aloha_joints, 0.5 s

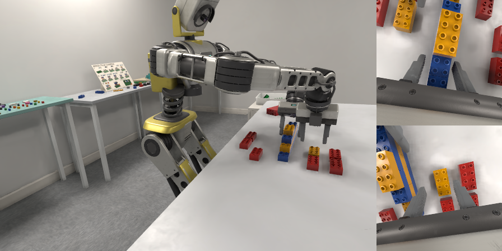R joints 83 27 -94 80 94 -69 -37, 512 -73 65, 1 26 -97, 100 -5 0, 54. L joints 66 36 -83 96 91 -59 -40, 436 28 40, -4 -54 -84, -100 6 1, 54. Torso joints 340. Base. Camera 476 -887 373, -45 84 -31, 89 45 -7
[1.159, 0.625, -1.444, 1.677, 1.593, -1.024, -0.700, 0.49, 1.453, 0.480, -1.646, 1.392, 1.647, -1.211, -0.640, 0.49, 0.340, 0.000, 0.000, 0.000]

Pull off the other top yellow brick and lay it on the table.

[1.162, 0.598, -1.450, 1.671, 1.577, -1.021, -0.673, 0.06, 1.524, 0.497, -1.639, 1.682, 1.612, -1.240, -0.354, 0.49, 0.340, 0.000, 0.000, 0.000]
